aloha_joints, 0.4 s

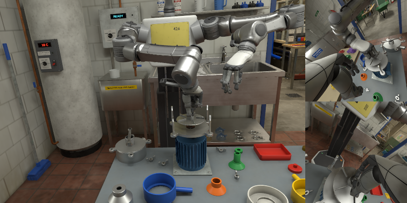R joints 83 13 -73 59 120 -91 -99, 594 90 241, -1 1 -100, -94 35 1, 3, tips 18 39 122, 18 67 124, 7 48 68, -11 46 60. L joints 64 83 -68 130 75 -45 24, 573 252 341, 0 0 -100, -71 70 0, 40, tips 14 -22 134, 26 -78 135, 7 -79 135, -11 -43 71. Torso joints 819. Base. Camera 1456 42 602, -94 -12 -32, -10 99 -7
[1.117, 1.445, -1.187, 2.263, 1.301, -0.786, 0.411, 0.38, 0.014, -0.022, 0.134, 0.026, -0.078, 0.135, 0.007, -0.079, 0.135, -0.011, -0.043, 0.071, 1.451, 0.220, -1.273, 1.035, 2.094, -1.592, -1.727, 0.03, 0.018, 0.039, 0.122, 0.018, 0.067, 0.124, 0.007, 0.048, 0.068, -0.011, 0.046, 0.060, 0.819, 0.000, 0.000, 0.000]

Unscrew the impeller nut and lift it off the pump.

[1.118, 1.442, -1.188, 2.264, 1.298, -0.788, 0.415, 0.39, 0.014, -0.022, 0.134, 0.026, -0.078, 0.135, 0.007, -0.079, 0.135, -0.011, -0.043, 0.071, 1.489, 0.135, -1.302, 0.919, 2.071, -1.741, -1.952, 0.00, 0.018, 0.047, 0.119, 0.020, 0.057, 0.120, 0.007, 0.048, 0.067, -0.011, 0.046, 0.060, 0.819, 0.000, 0.000, 0.000]
